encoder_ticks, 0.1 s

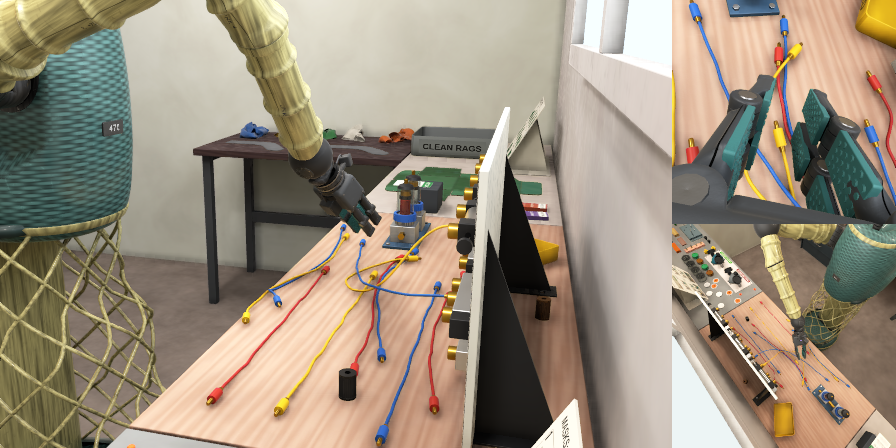R joints 113 4 45 111 14 17 -74, 645 249 132, 27 66 -70, 92 -39 0, 26. Torso joints 710. Camera 1089 -1113 527, -34 90 -27, 94 35 0
3338,2098,2558,3315,2204,2244,1206,26,710

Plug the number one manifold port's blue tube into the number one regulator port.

3324,2061,2569,3270,2169,2166,1185,26,710
